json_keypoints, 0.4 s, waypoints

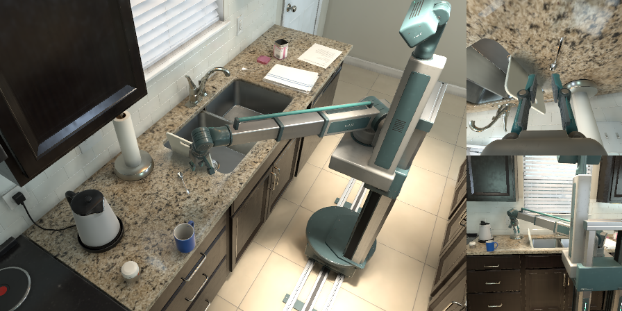R 607 626 167, 31 -17 -93, 38 92 -4, 26. Camera -81 1452 1281, 37 -61 -70, -85 -53 1
{"arm": {"points": [569.3, 646.1, 279.4, 598.1, 604.4, 168.3, 615.4, 646.6, 166.3]}}

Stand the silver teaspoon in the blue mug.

{"arm": {"points": [620.6, 675.8, 169.7, 661.5, 621.9, 68.0, 686.6, 660.0, 68.1]}}
